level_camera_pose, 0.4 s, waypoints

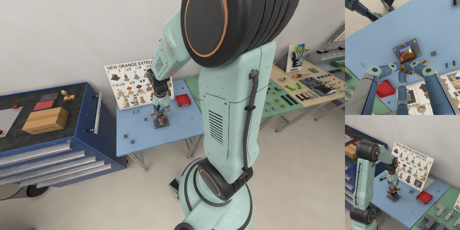R -57 540 402, 0 100 1, -78 0 63, 10, tips 0 -13 146, 11 6 146, -12 6 146. Base. Camera 678, 0 82 58, 100 0 0
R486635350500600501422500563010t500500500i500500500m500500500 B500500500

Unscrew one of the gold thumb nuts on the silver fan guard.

R486635351500600500402500479000t500506497i492494495m508497496
